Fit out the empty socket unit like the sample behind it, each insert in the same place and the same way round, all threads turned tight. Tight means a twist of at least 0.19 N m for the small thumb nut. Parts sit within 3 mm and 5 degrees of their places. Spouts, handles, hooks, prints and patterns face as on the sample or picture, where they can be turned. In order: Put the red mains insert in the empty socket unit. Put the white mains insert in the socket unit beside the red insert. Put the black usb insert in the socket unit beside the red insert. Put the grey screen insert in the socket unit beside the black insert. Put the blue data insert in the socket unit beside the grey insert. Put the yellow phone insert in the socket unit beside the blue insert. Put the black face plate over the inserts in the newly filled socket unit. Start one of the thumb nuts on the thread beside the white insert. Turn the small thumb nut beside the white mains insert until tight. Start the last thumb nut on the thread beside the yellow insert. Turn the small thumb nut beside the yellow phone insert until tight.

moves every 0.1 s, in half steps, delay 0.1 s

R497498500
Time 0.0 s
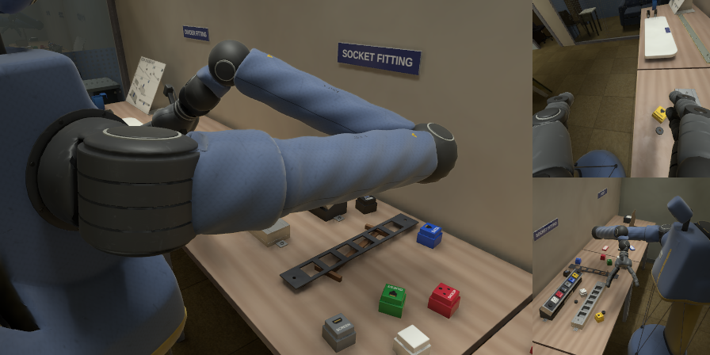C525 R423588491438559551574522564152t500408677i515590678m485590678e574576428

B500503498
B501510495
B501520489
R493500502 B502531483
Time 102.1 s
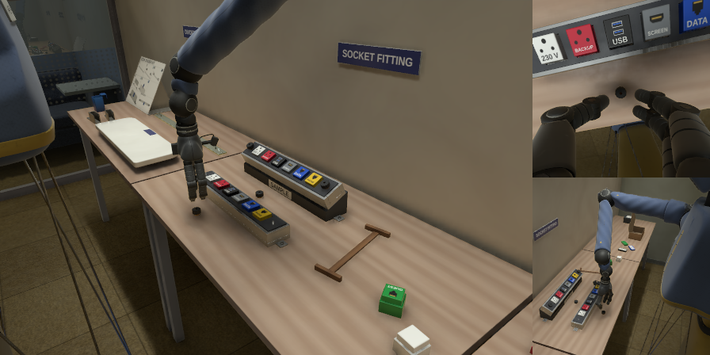C525 R440636509500600500546500411040t500468676i515531678m485531678e513486461

R497510501500478500500e509536478
R500504500m500501500e508536475
R500500500
hold
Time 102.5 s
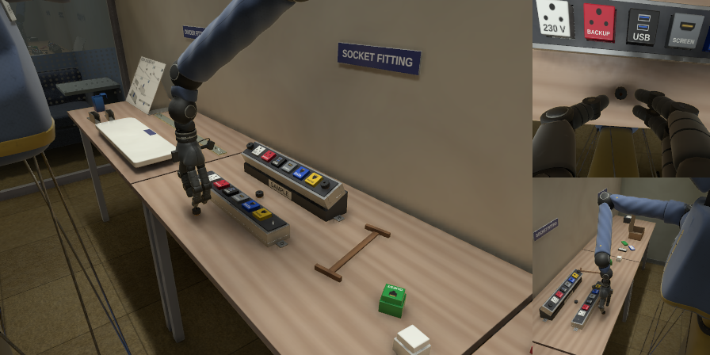C525 R440638509500600500558500419040t500468676i515531679m485531678e514491458

hold
hold
R495508502i500498499m500499500
R495520502t500503500i500496499m500497500
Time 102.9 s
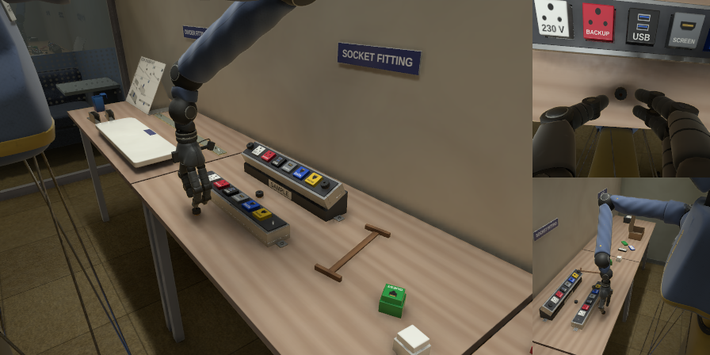C525 R440638509500600500558500419041t500468676i515531679m485531678e514492458

R493534501t500502501i500496500
R492542503t500502500i500498500
R495536502t500506499i500495499m500495499
R497524501t500502500i500499500m500499500
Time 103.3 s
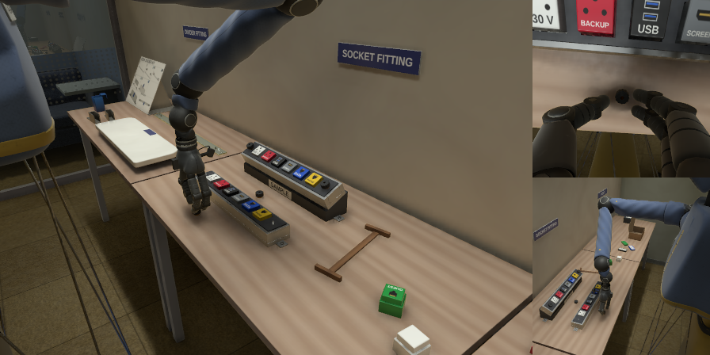C525 R439645510500600500558500418036t500470677i515528678m485528678e513498459

R497512501t500505499i500496499m500496499
R497504501t500499501i500501501m500501501
R498500499
hold
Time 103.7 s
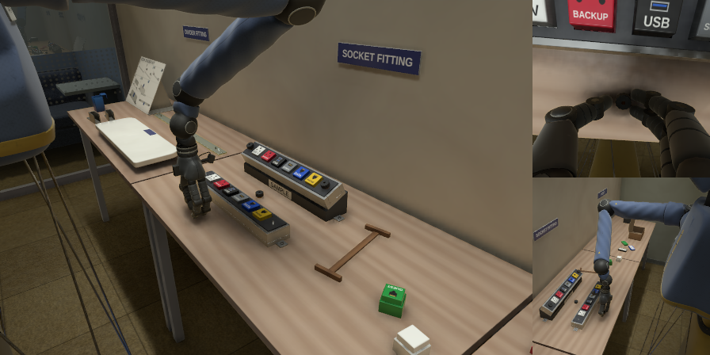C525 R439649510500600500558500418028t500474676i515525678m485525678e513501459

Ri500501500
R497498501t500499500
Rt500505500i500495500m500495500
Rm500494500
Rt500506500i500495500m500494500
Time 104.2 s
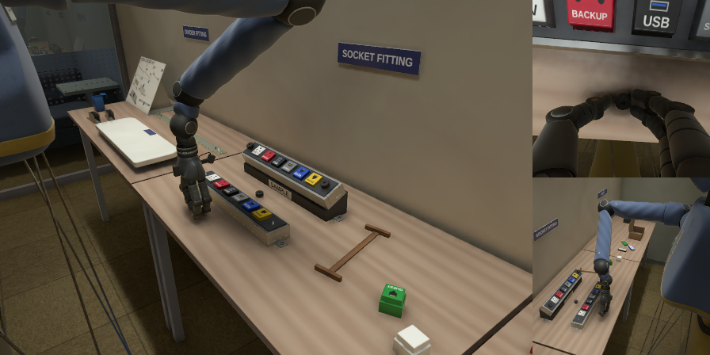C525 R439649510500600500558500418027t500475677i515524678m485525679e513501459

Rt500506500i500494500m500494500
Rt500506500i500494500m500494500
Rt500501500i500499500m500494500
Rt500504498i500496498m500497498
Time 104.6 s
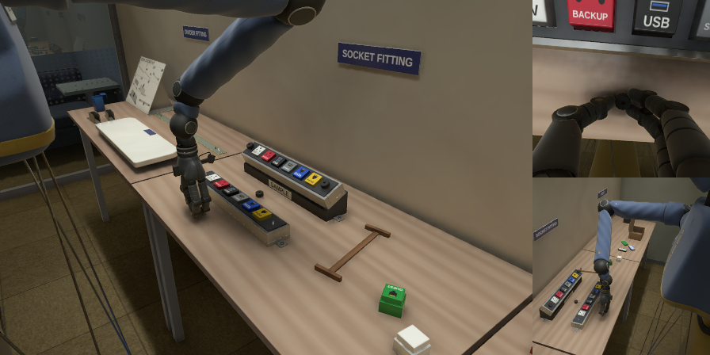C525 R439649510500600500558500418017t500480677i515520679m485519679e513501459

Rt500512495i500491496m500492496
Rt500519492i500486495m500488495
Rt500521491i500484494m500486495
Rt500519492
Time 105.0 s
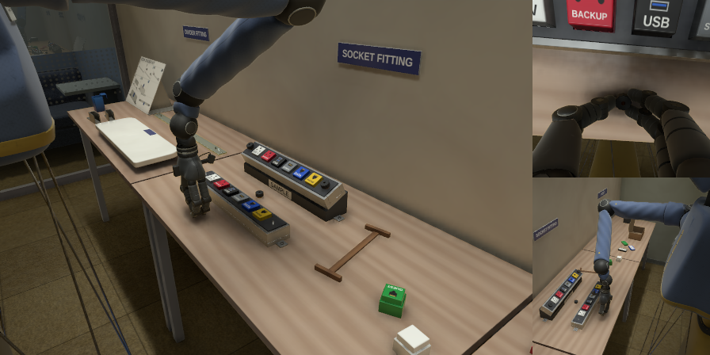C525 R439649510500600500558500418014t500482676i515519678m485517678e513501459

hold
hold
R497486501
R497468501501498498500
R498442506509486495500
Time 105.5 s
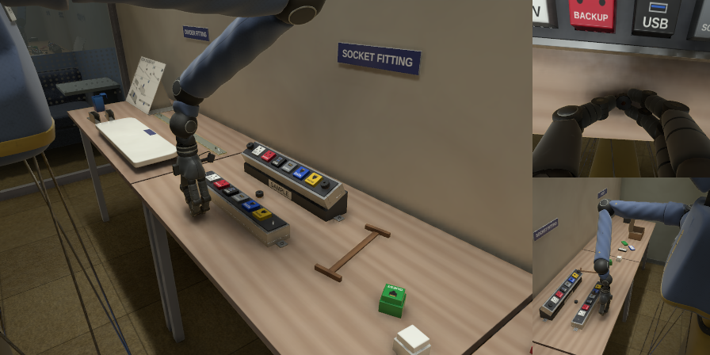C525 R439646510500600500558500419014t500482676i515519678m485517678e513499459

R498424516517472490500e506436496
R499422540525452482500
R499430566528434475500
R501452587525424471500
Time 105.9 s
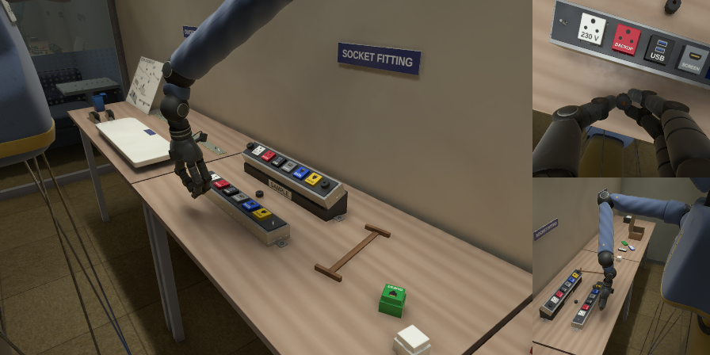C525 R439633516508599515577504437014t500482676i515519678m485517678e513489460

R504474601516422472500
R506490606499422480500e476468548
R508496612481422488500
R508502607467422495500
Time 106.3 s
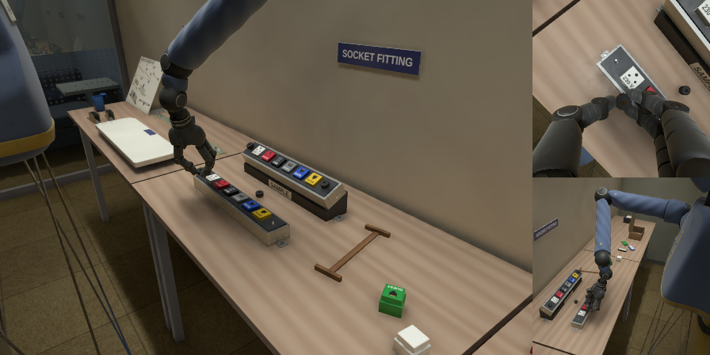C525 R441628538511596527599492489014t500482676i515519678m485517678e509481469

R505508593461426501500
R503510562463442506500
R499512530471460508500
R499510508485480505500
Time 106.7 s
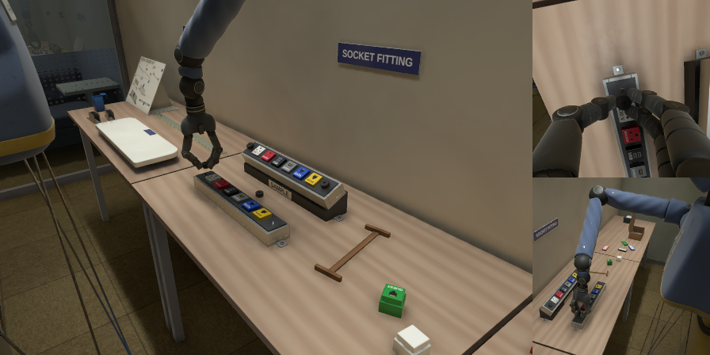C525 R442631554501600504593497537014t500482676i515519678m485517678e497474486

R499504502
hold
hold
hold
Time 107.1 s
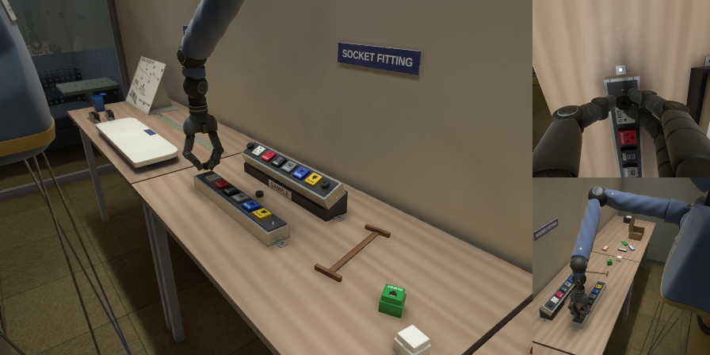C525 R442632554500600500591500543014t500482676i515519678m485517678e494475490

R497500501
hold
R498500499
R498500499
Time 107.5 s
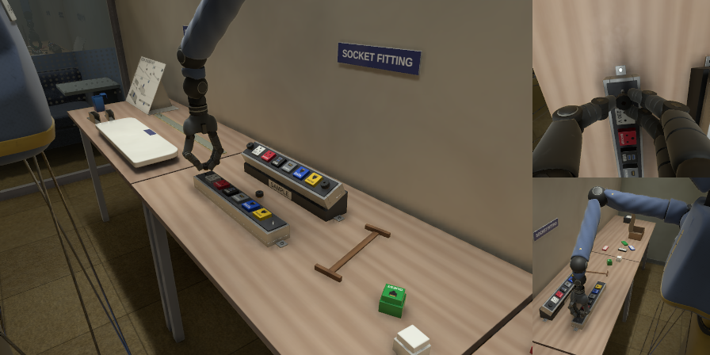C525 R442632554500600500591500542014t500482676i515519678m485517678e494475490

hold
hold
hold
R496502505
R493506508
